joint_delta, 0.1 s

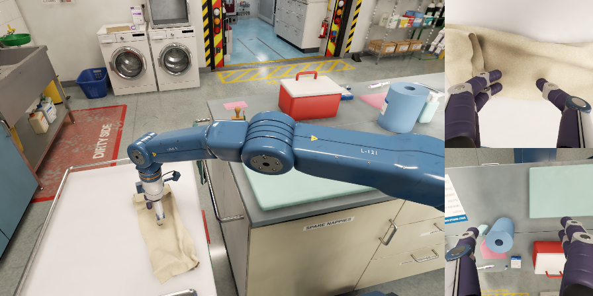R joints 162 0 76 0 -85 -90, 546 -225 422, 0 0 -100, 0 100 0, 126, tips 0 -75 146, 12 74 147, -12 74 147. L joints 114 64 34 -25 -64 -36, 408 786 64, 0 8 -100, -96 -27 -2, 54, tips 0 36 145, 12 -35 147, -12 -35 147. Torso joints 783. Camera -136 678 676, 79 -15 -59, -21 -98 -3

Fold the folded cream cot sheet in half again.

R499500499500500500500 L463494489537511488501t500500500i500499500m500500500
